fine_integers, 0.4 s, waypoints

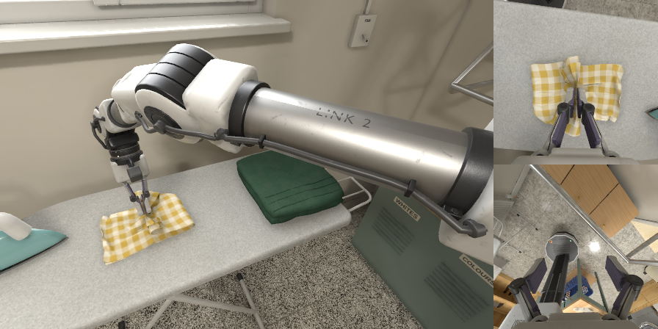R 563 -247 1330, 0 0 -100, 0 -100 0, 96. L 190 817 956, -23 -27 -94, -76 65 0, 4. Camera -124 451 1461, 72 24 -64, 35 -94 4
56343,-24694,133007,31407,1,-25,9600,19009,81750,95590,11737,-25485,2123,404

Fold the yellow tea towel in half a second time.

56357,-24690,133004,31394,4,-43,9600,16061,83800,91722,11385,-26055,1787,63
